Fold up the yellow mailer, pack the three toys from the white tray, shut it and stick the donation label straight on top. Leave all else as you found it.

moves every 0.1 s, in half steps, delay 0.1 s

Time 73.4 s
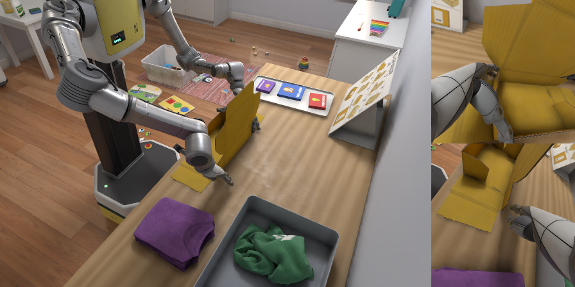C542 R490705418475594475566535566040t530604601i529655605m505665610r481653610e416598414 L521702509456565438411476538104t506540614i535365622m508363630r481346608e463683615

R461508559500472498500e492490495 Li502506503m499506502
R464504565500468500500e498492498 Li502504503m499505502
R470498568500474502500e502492500 Li502504503
R486498569500484500500i502501498e512494505 Li502503502
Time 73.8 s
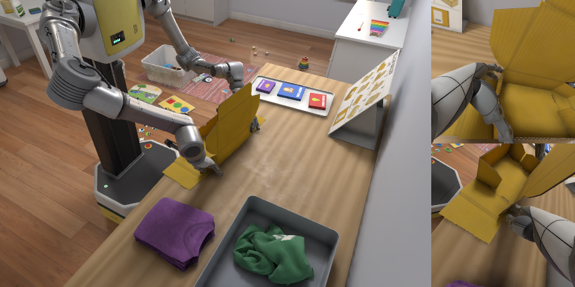C542 R483707430481594471554535577040t530604601i528655605m505665610r481653610e414595413 L521702509456565438411477539104t506540614i538370626m507369633r481346608e463684615

R502500568502496500500
R514502568502504500500
R525502562500508500500i501501499
R534498547500512500500i501500500
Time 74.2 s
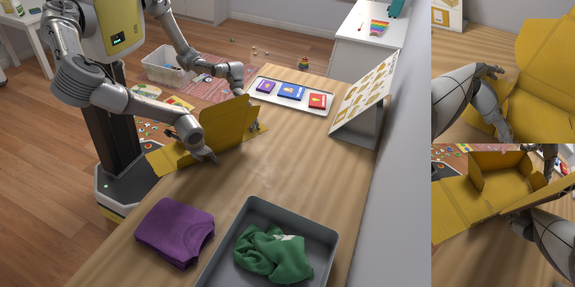C542 R484707443481594471552535578039t530604601i528654605m505665610r481653610e419595416 L521702509456565438411477539104t506539615i540373627m506370634r481346608e463684616

R540494526500514500500
R529494511i502502498
R508494503i503502498
R481472484500486500500i503503497
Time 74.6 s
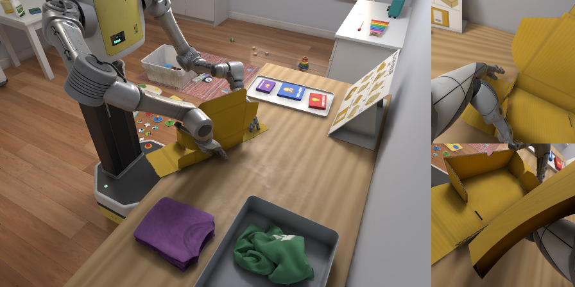C542 R490706448479594472558535574039t530604601i527653607m505665610r481653610e423596418 L521702509456565438411477539104t506539615i540373627m506370634r481346608e463684616

R461446466500474500500i504503497
R454430456502480498500i503502497e448448473
R456430450502492500500i501501498
R453450440498498504500i500500499
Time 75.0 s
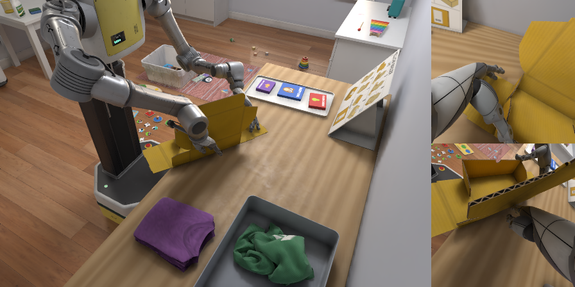C542 R483696441483594470549534580040t530604601i530656604m505665610r481653610e413586413 L521702509456565438411477539104t506539615i540373627m506370634r481346608e463684616

R446472427495500506500i499500501
R435494418493502505500
R431504414492502505500i499499502e447494483
R431512414491500507500e457494488
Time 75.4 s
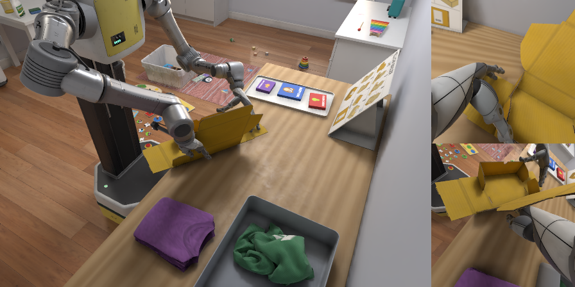C542 R473691427481593468548537580041t530604601i530656603m505665610r481653610e403584409 L521702509456565438411477539104t506539615i540373627m506370634r481346608e463684616

R435518416491500507500e463500491
R444538427489500507500e478514494
R453550440490500505500
R475536466494500503500
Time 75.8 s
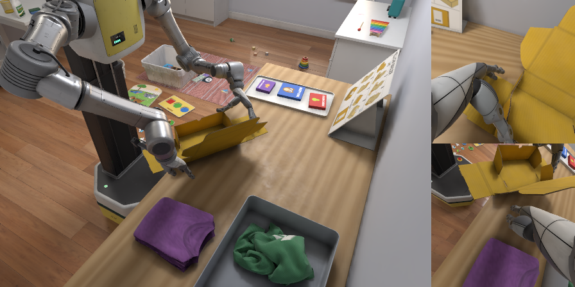C542 R460695409477590462546544577040t530604601i529655605m505665610r481653610e394584407 L521702509456565438411477539104t506539615i540373627m506370634r481346608e463684616

hold
R500498502
hold
R500498502498500500500
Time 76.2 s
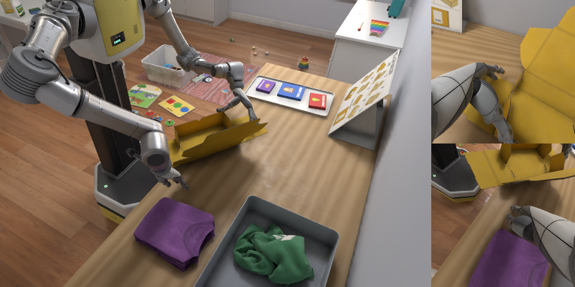C542 R456700405476588460546547576040t530604601i529655605m505665610r481653610e394586406 L521702509456565438411477539104t506539615i540373627m506370634r481346608e463684616

hold
L498508502498500498500
L498510502500500502500
L498512502502500504500
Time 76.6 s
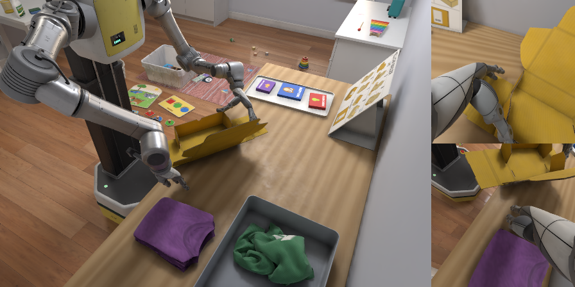C542 R456700405476588459546547575040t530604601i529655605m505665610r481653610e394586406 L521702509456565439411476539104t506539615i540373627m506370634r481346608e463684615

L498512502504498504500
L498512502504498504500
L498514504504498504500
L497514506502494504500r496501501
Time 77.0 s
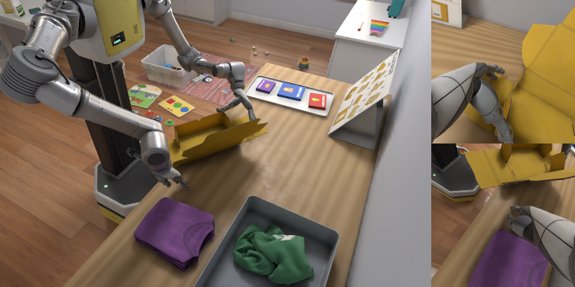C542 R456700405476588459546547575040t530604601i529655605m505665610r481653610e394586406 L521703509453565440412471538104t506539615i540373627m506370634r484345607e465684615

L501512510500484504500r492503502
L503512516500476502500r486504503
L502512520500474502500r486504503
L500512520500472502500r486503503
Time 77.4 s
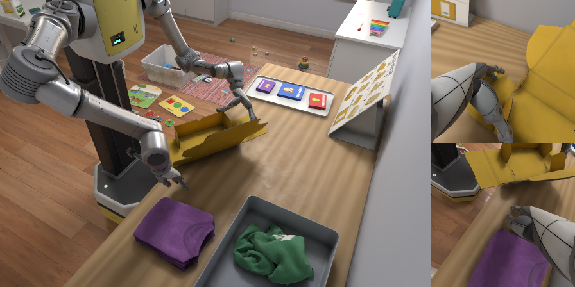C542 R456700405476588459546547575040t530604601i529655605m505665610r481653609e394586406 L522703510458565437409470530104t506539615i540373627m506370634r487346607e461685614

L500514520500470504500
L500514520502470504500e459512492
L500514520502470504500e470508503
L500514522500470504500e470508503
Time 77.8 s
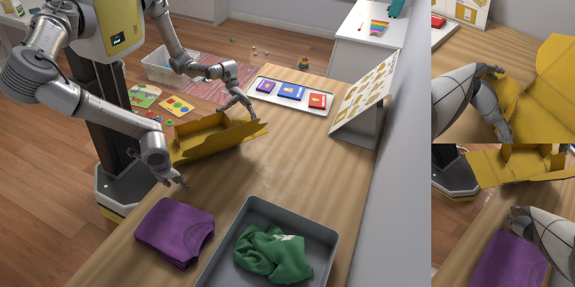C542 R456700405476588459546547575040t530604601i529655605m505665610r481653609e394586406 L523703514472565429405471511104t506539615i540373627m506370634r485347609e452688614

L498514522499470506500e468510499
L496514520499472506500r495498498e474506502
L496514518500474504500r495497496e476506502
L497514516500478504500r493497496e474506496
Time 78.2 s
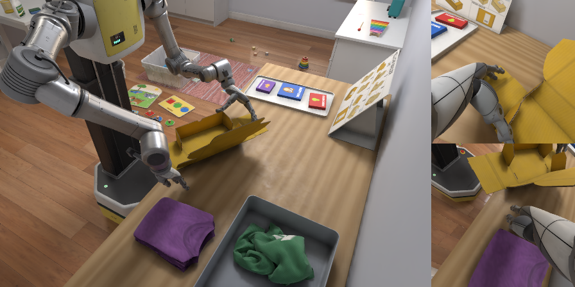C542 R456700405476588459546547575040t530604601i529655605m505665610r481653609e394586406 L523703517485565425405471493104t506539615i540373627m506370634r484346608e447689615

L499512516500478504500r490497496e476506494
L499512514500482502500r487499497e480504496
Lr485501500
R500498502
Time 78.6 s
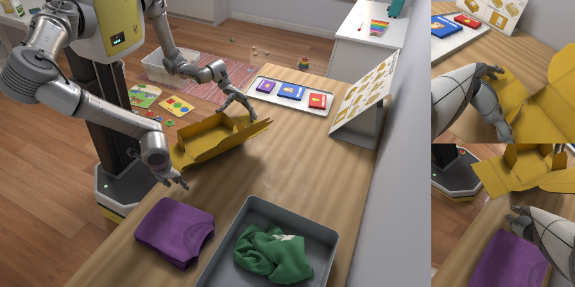C542 R456700405476588459546547575040t530604601i529655605m505665610r481653609e394586406 L524704519494565424406470482104t506539615i540373627m506370634r481342603e444690615

Lr501507508
Lr503511512
R484496521502502498500 L498510502500498502500r504514514
R457490554504508496500 L498506500498498498500r502515514e503498506
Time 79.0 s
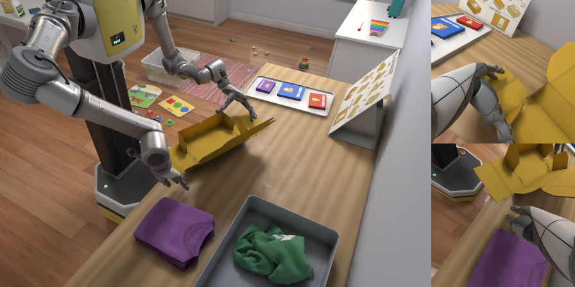C542 R456700405476588459546547575040t530604601i529655605m505665610r481653609e394586406 L524704520495565424406471481104t506539615i540373627m506370634r483344605e444690615

R433486578507514495500 L498502500499500494500r497512510e505498510
R426484590508516495500 L498498502499500494500r492506504e501498508
R426486592508514495500 L498496502501500494500r487496495e502498504
R432490590508514495500r500499500 L500496502501500492500r487488487e505496508
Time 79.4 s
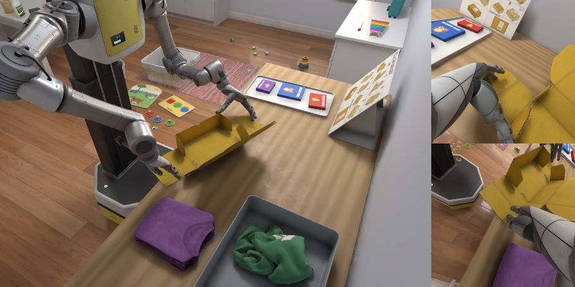C542 R443698421476591466554542573040t530604601i529655605m505665610r481653609e379582405 L524703519498566425405475481104t506538616i540373627m506371634r482356617e444690617

R437498595511516493500r500503496 L502496502501500494500r490486485e507498511
R447508600511516491500 Lr501489488e505498507
R453516602511516491500 Lr508498499
R457520605511516489500 Lr509503505
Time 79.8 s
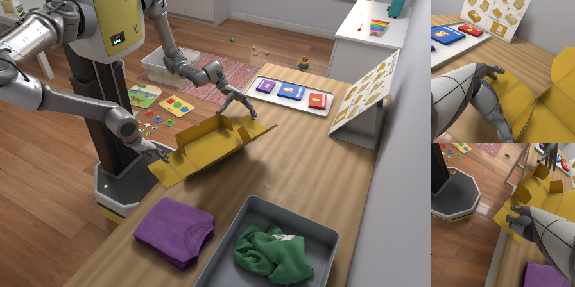C542 R431698441477594474564534568040t530604601i529655605m505665610r482653610e367587404 L524703519501566425404479481104t506538616i540373627m506371634r473341601e445689618

R463522605511516489500 Lr506505506
R467524605511516489500 Lr503503504
R485524603511514491500
R511524599507514493500
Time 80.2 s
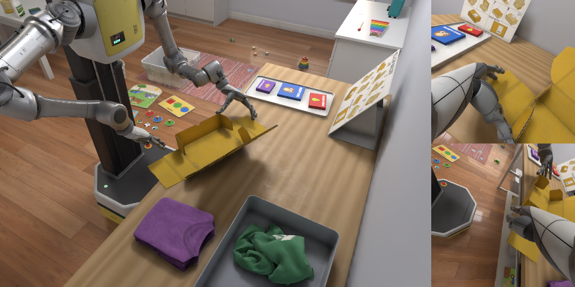C542 R424702460481597482573526563040t530604601i529655605m505665610r482653610e361598405 L524703519501566425404479481104t506538616i540373627m506371634r481345607e445689618

R536522596502514496500
R552520591502514498500
R556516569500510498500
R551512537500506498500e559542513
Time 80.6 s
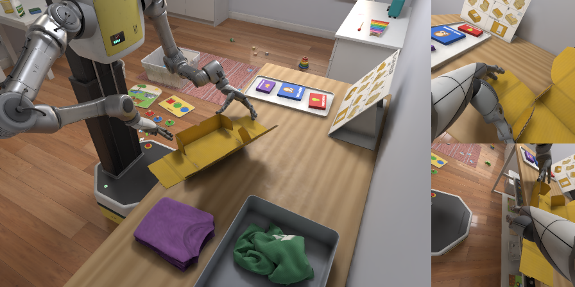C542 R432707482482598488581522555040t530604601i529655605m505665610r482653610e373623408 L524703519501566425404479481104t506538616i540373627m506371634r482345608e445689618

R542506506e542506504
R532502483500498498500
R527500472500494498500
R525498468500492500500
